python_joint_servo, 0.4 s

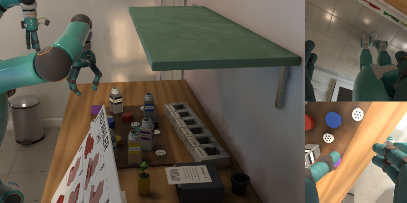R joints 112 89 -66 121 -67 98 53, 394 -259 165, -1 -1 -100, -99 -13 1, 53, tips 0 -36 145, 12 34 146, -12 34 146. L joints 132 85 -72 130 -53 97 -13, 321 197 219, 0 0 -100, 0 -100 0, 126, tips 0 75 145, 12 -74 147, -12 -74 147. Torso joints 425. Base. Camera 16 -1391 617, 46 79 -40, 86 -51 0
right.servo_j([1.953, 1.550, -1.149, 2.115, -1.163, 1.713, 0.930])
right.gripper.move(0.053)
right.move_thumb(0.000, -0.036, 0.145)
right.move_index(0.012, 0.034, 0.146)
right.move_middle(-0.012, 0.034, 0.146)
left.servo_j([2.311, 1.485, -1.253, 2.261, -0.920, 1.697, -0.225])
left.gripper.move(0.126)
left.move_thumb(0.000, 0.075, 0.145)
left.move_index(0.012, -0.074, 0.147)
left.move_middle(-0.012, -0.074, 0.147)
torso.move(0.425)
base.move(0.000, 0.000, 0.000)

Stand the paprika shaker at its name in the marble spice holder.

right.servo_j([1.951, 1.553, -1.149, 2.115, -1.163, 1.712, 0.927])
right.move_index(0.012, 0.035, 0.147)
right.move_middle(-0.012, 0.035, 0.147)
left.servo_j([2.312, 1.481, -1.253, 2.260, -0.920, 1.697, -0.222])
base.move(-0.021, -0.064, 0.034)
